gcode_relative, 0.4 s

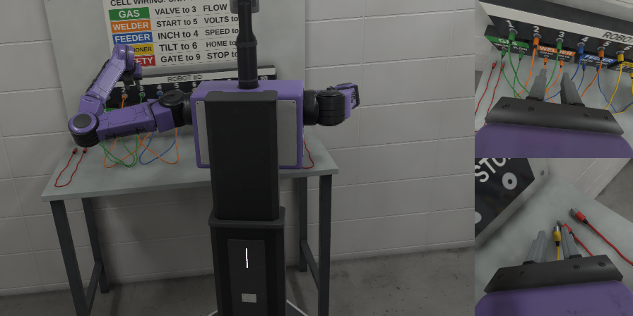R 593 -66 848, 64 -31 -71, -43 -90 0, 30. L 388 503 1107, 69 16 -71, 23 -97 0, 30. Base. Camera -1446 -211 1628, 90 16 -41, 15 -99 -6

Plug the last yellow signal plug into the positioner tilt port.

T1 G91 G1 X0.9 Y-0.2 Z-2.2 A0.3 B0.0 C2.6 S30.2
